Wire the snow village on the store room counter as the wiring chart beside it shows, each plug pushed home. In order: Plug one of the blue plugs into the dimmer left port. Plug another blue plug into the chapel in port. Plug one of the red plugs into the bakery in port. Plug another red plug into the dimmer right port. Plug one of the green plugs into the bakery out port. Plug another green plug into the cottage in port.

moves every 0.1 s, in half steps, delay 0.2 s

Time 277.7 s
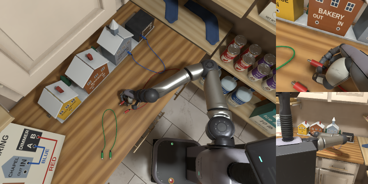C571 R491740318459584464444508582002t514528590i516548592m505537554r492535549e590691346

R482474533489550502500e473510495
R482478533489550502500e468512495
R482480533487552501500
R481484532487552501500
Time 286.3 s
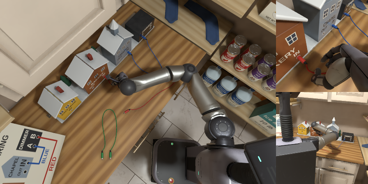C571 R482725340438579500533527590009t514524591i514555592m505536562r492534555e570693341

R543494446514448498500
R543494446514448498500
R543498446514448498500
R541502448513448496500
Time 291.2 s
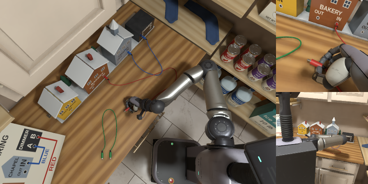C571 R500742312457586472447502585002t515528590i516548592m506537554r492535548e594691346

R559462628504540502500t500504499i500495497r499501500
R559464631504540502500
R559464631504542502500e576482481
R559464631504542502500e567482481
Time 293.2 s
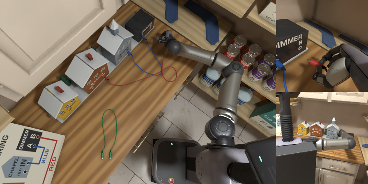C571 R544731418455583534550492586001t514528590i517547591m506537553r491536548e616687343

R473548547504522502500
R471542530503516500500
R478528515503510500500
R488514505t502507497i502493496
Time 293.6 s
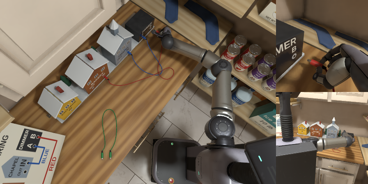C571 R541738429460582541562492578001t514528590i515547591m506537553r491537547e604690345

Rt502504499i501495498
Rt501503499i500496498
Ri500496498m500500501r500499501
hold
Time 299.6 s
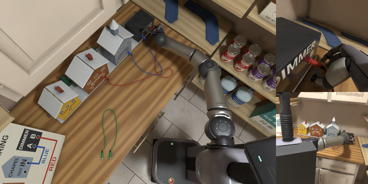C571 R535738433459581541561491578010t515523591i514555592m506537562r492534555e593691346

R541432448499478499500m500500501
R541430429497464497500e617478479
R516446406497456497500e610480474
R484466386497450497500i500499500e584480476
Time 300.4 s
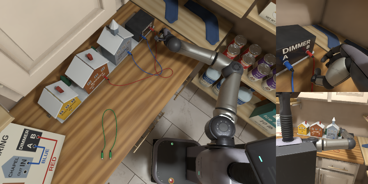C571 R536725408450583523530491595009t515523591i514555592m506537562r492534555e619687341

R435498363496448496500
R437498365497448497500
R435498366497448497500
R435496366497448497500
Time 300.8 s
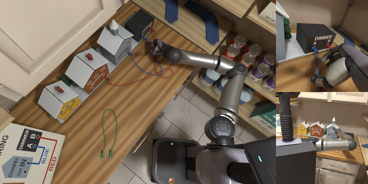C571 R527725387447585508502492600009t515523591i515555592m506537563r492534555e623686340

R435496366496448496500
R435496366496448496500
R435498366496448496500
R435498366497448497500
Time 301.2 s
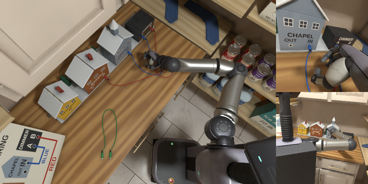C571 R517725365449586492474494597009t515523591i515555592m506537563r492534555e621687341

R435498366497450497500e454498515
R434498368497450497500
R434500368496450496500
R435502366496450496500
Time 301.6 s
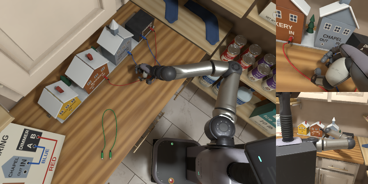C571 R506725342456587476446496584009t515523591i515555592m506537563r492534555e614687343

R435504366497450497500
R435506366497452497500
R435510366497452497500
R432514366497452497500
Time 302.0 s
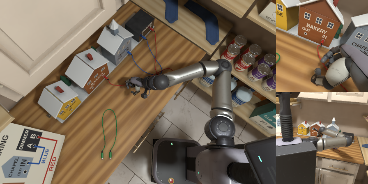C571 R498725323465587465428499569009t515523591i515555592m506537563r492534555e602689345

R434516365497454497500
R435518366497454497500
R435518366497454497500
R435518366497454497500e384518472
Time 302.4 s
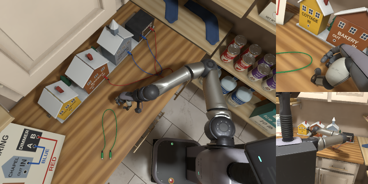C571 R488728302477587456413501549009t515523591i515555592m506537563r492534555e586691345

R434518365497454497500e385526465
R434520365497454497500e384526455
R435520363496456498500
R437518368496456498500
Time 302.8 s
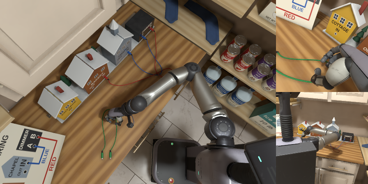C571 R478731281491587451403504525009t515523591i515555592m506537563r492534555e567694340

R445514382496462498500
R455512405499468499500
R472508438
R488502467500490500500
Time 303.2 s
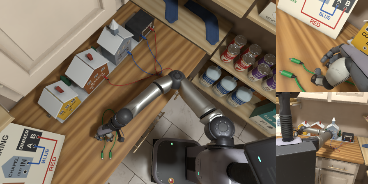C571 R469734260504586449400506501009t515523591i515555592m506537563r492534555e551696330

hold
R502498496
hold
hold
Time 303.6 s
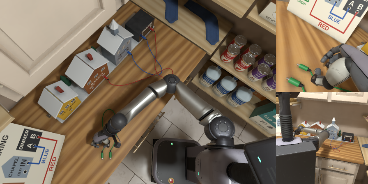C571 R468734258506586449400506499009t515523591i515555592m506537563r492534555e548696328

R499526476501494501500
R499550458501490501500
R497566450501488501500
R497564456
R498550472499494501500e489530483
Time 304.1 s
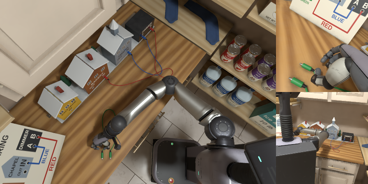C571 R467741252508586449400505494009t515523591i515555592m506537563r492534555e546699325

R500538486
hold
hold
R501502499
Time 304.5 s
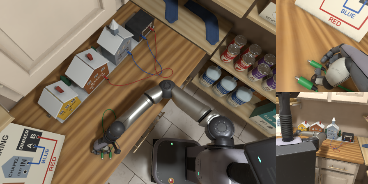C571 R467747250508586449400505492009t515523591i515555592m506537563r492534555e544702323

Rt500504500i501496500
Rt500505500i501495500
Ri501495500
Ri500495500
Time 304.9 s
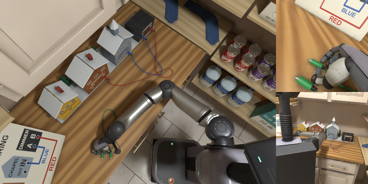C571 R467748250508586449400505492005t515526591i515552592m506537563r492534555e545703323

Rt500499500i500497500
Rt500500499i500498499m500500499
Rt500503497i501496497m500500497r500500498
Rt500507496i501494496
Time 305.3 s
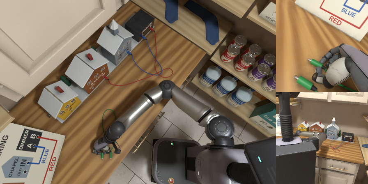C571 R467748250508586449400505492003t515526591i515549592m506537562r492534555e545703323

Rt501506497m500500497r500500497
Rt501505499i501496499m500500497
Rt501503500i501497500r500500498
Rm500500497r500500498
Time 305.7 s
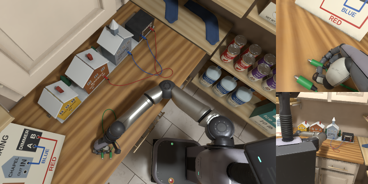C571 R467748250508586449400505492002t515528589i516548591m506537559r492534552e545703323

Rr500500498
Ri500496498m500500498r500500498
hold
hold
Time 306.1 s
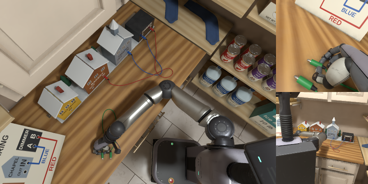C571 R467748250508586449400505492002t515528590i516548592m506537556r492534550e545703323

R500488497m500501499r499501499
R501474499500502500500
R501462510499512499500
R502454526497524494500
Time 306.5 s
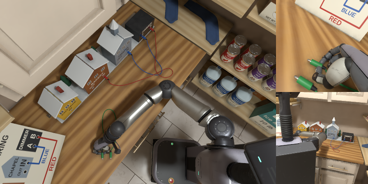C571 R467747250508586449400505492002t515527590i515548592m506538554r491535549e545702323

R504456545495540491500
R505460561493552487500
R505462569493562487500
R504464575492566486500
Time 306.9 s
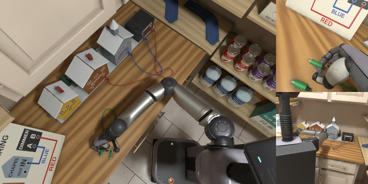C571 R467740256502584446401509510002t515527590i515548592m506538554r491535549e547699326

R504466575492568486500e527488524
R504466575492568486500
R504468575491568487500
R504470575491568487500
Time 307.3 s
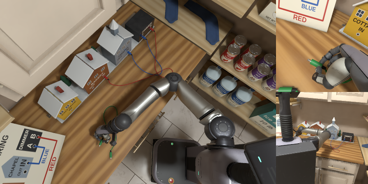C571 R467734269487582444414519547002t515527590i515548592m506538554r491535549e552696331

R504474575489568488500
R506476577489566488500
R506480577488566490500
R504484578488566492500
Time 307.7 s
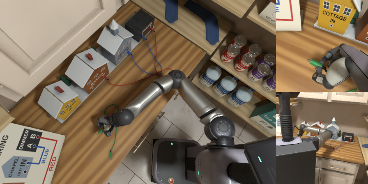C571 R467730280474580446434527571002t515527590i515548592m506538554r491535549e555694333

R504488578486568494500e514500509
R503492577486568494500
R504498578485568495500
R504500578486568497500t500504498r500501499
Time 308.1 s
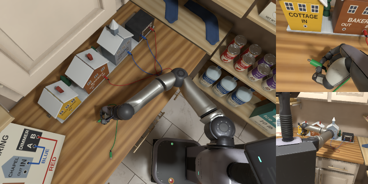C571 R467728293459577452465535587002t515527590i515548592m506538554r491535549e557693334

R504502578485568498500
R504504578485566498500
R504506578483566499500t500503499
R503508577484566501500
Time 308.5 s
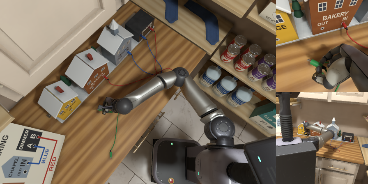C571 R467729308443574465503544590002t515528590i515548592m506538554r491536548e558693335

R499514572484566501500t501504498i501495497m500500499
R492522565486566502500t501506498i501494497r500500499e485514490
R480534554487564504500t501506497i502494496
R470544544488560505500t500507497i501493496m500500499
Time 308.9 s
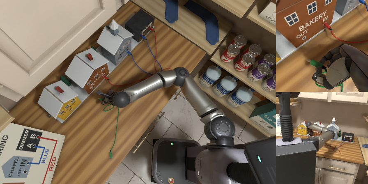C571 R466731318434572479530551581002t515528590i515547591m506538554r491536548e557693335

R469548534491552505500t500508496i501492495
R472542523493542507500t501508497
R483528514496528504500t501509497i502491496
hold
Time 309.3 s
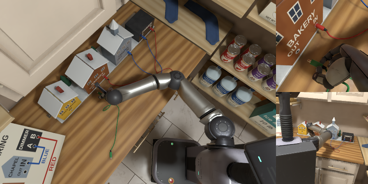C571 R461738325428569496551556565002t514528590i515547591m506538553r491536547e552696331

Rt501507497i502493496
Rt501505498i500495497
Rt501504498i499496497
Rm500500501
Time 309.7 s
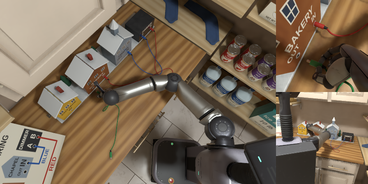C571 R460740327427569500554558561002t515528591i517547592m506538553r491536547e551697330

Rr500500501
hold
R500496500
R491496505500502500500t501505498i501495498
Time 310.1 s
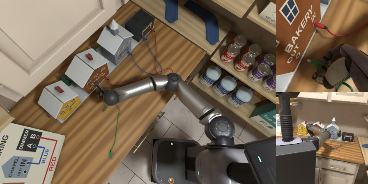C571 R460740327427569500554558561002t515528591i516547591m506538554r491536548e551697330

R483494514499504499500m500500499r500500499
R480494513i501495497
R483494514t500505498
R485496511500502500500
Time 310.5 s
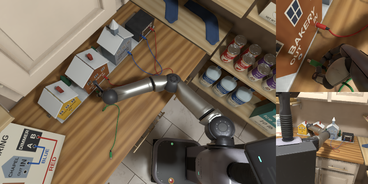C571 R458739328428569500555558560002t515528591i516547592m506538553r491536547e549697328

R488496511
R491498508
R491496505
R496496504
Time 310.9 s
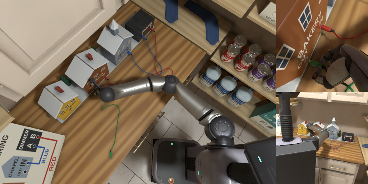C571 R455739330428569501556558559002t515528590i516547591m506538553r491536547e547697327

R496496504
Rt502506498i501494497
Rt502508497i501493496
R499498501t502509496i501492495
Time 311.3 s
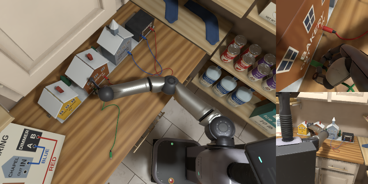C571 R455739331428569501556558559002t514528590i516547591m506538553r491536547e546696326

Rt502510496i501490495
Rt502511495i501489494
hold
hold
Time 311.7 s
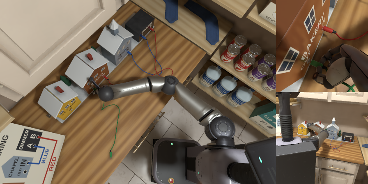C571 R455739331428569501556558559001t514528590i517547592m506538553r491536547e546696326

Ri499488492
hold
Rt504513493i500486490
R497498497t505521487i502480484m500500501r500500501
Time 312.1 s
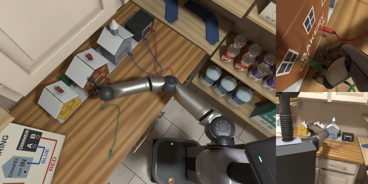C571 R455739331428569501556558559001t514529590i518548592m506538553r491536547e547696326

R496498496t506524484i504478481
R494500500
R494500503i506478481m500500499r500500499
R493500507
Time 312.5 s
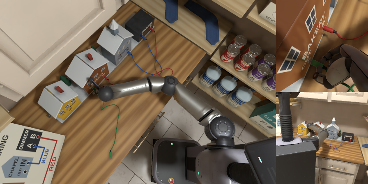C571 R454739331428569501556558559001t514529590i515547592m506538554r491536548e546696326

R490502510
R488502511
R488502511
R487502512
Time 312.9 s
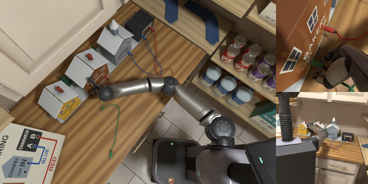C571 R454739331428569501556558560001t514529590i515547592m506538552r491536547e545696325

R485502514
R485502514
R491502508
R496500504
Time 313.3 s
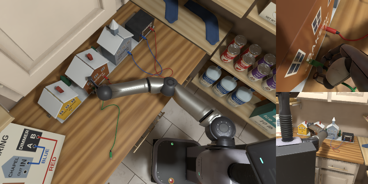C571 R453739332428569501556558560001t514529590i515548592m506538552r491536547e545696324

R499500499
R502500496
R506498492
hold
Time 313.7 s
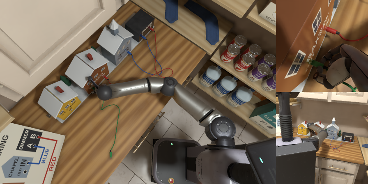C571 R453739332428569501556558560001t514529590i515548592m506538552r491536547e545696325

hold
hold
hold
Rt503519488i504482486
